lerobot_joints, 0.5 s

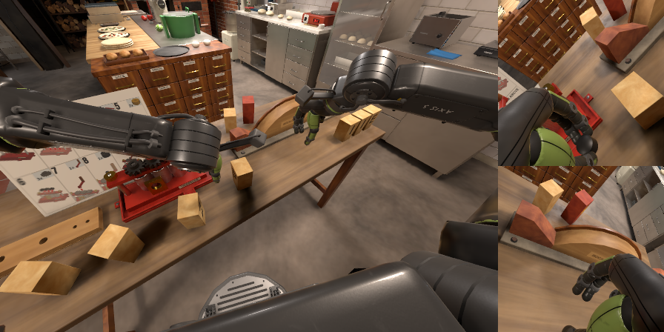R joints 123 69 -107 126 -104 74 -121, 440 -267 1007, 0 0 -100, 100 0 0, 38, tips 15 20 125, 24 73 125, 7 73 125, -10 40 66, -22 39 59. L joints 113 18 -100 124 71 -88 112, 390 5 962, 0 -1 -100, -100 -8 0, 15, tips 16 -30 124, 24 -61 125, 6 -58 125, -10 -43 56, -22 -42 51. Torso joints 351. Base. Camera 97 -21 1317, 64 -15 -76, -23 -97 0
{"right_j1.pos": 122.8, "right_j2.pos": 69.3, "right_j3.pos": -107.4, "right_j4.pos": 125.7, "right_j5.pos": -104.1, "right_j6.pos": 73.7, "right_j7.pos": -121.5, "right_grip.pos": 39, "right_thumb_x.pos": 15.1, "right_thumb_y.pos": 20.4, "right_thumb_z.pos": 124.7, "right_index_x.pos": 23.7, "right_index_y.pos": 73.0, "right_index_z.pos": 125.2, "right_middle_x.pos": 6.5, "right_middle_y.pos": 73.2, "right_middle_z.pos": 124.8, "right_ring_x.pos": -10.0, "right_ring_y.pos": 40.2, "right_ring_z.pos": 66.0, "right_little_x.pos": -21.7, "right_little_y.pos": 39.0, "right_little_z.pos": 59.4, "left_j1.pos": 112.7, "left_j2.pos": 17.8, "left_j3.pos": -100.4, "left_j4.pos": 124.1, "left_j5.pos": 71.3, "left_j6.pos": -87.9, "left_j7.pos": 112.2, "left_grip.pos": 16, "left_thumb_x.pos": 15.5, "left_thumb_y.pos": -29.6, "left_thumb_z.pos": 124.0, "left_index_x.pos": 23.8, "left_index_y.pos": -60.7, "left_index_z.pos": 125.0, "left_middle_x.pos": 6.0, "left_middle_y.pos": -58.5, "left_middle_z.pos": 125.1, "left_ring_x.pos": -10.0, "left_ring_y.pos": -42.5, "left_ring_z.pos": 55.9, "left_little_x.pos": -21.9, "left_little_y.pos": -41.7, "left_little_z.pos": 51.0, "t1.pos": 351.2, "forward.pos": 0.0, "left.pos": 0.0, "turn_left.pos": 0.0}

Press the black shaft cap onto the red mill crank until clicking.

{"right_j1.pos": 122.7, "right_j2.pos": 69.4, "right_j3.pos": -107.5, "right_j4.pos": 125.8, "right_j5.pos": -104.3, "right_j6.pos": 73.5, "right_j7.pos": -121.5, "right_grip.pos": 39, "right_thumb_x.pos": 15.2, "right_thumb_y.pos": 20.3, "right_thumb_z.pos": 123.8, "right_index_x.pos": 23.7, "right_index_y.pos": 73.2, "right_index_z.pos": 125.2, "right_middle_x.pos": 6.2, "right_middle_y.pos": 72.3, "right_middle_z.pos": 124.4, "right_ring_x.pos": -10.0, "right_ring_y.pos": 40.4, "right_ring_z.pos": 66.0, "right_little_x.pos": -21.5, "right_little_y.pos": 39.1, "right_little_z.pos": 59.5, "left_j1.pos": 115.9, "left_j2.pos": 32.4, "left_j3.pos": -101.3, "left_j4.pos": 119.2, "left_j5.pos": 73.8, "left_j6.pos": -86.4, "left_j7.pos": 98.7, "left_grip.pos": 0, "left_thumb_x.pos": 16.5, "left_thumb_y.pos": -45.5, "left_thumb_z.pos": 119.1, "left_index_x.pos": 22.2, "left_index_y.pos": -52.9, "left_index_z.pos": 122.2, "left_middle_x.pos": 5.6, "left_middle_y.pos": -49.9, "left_middle_z.pos": 121.4, "left_ring_x.pos": -10.3, "left_ring_y.pos": -43.7, "left_ring_z.pos": 55.4, "left_little_x.pos": -21.5, "left_little_y.pos": -41.7, "left_little_z.pos": 50.9, "t1.pos": 352.3, "forward.pos": 0.0, "left.pos": 0.0, "turn_left.pos": 0.0}
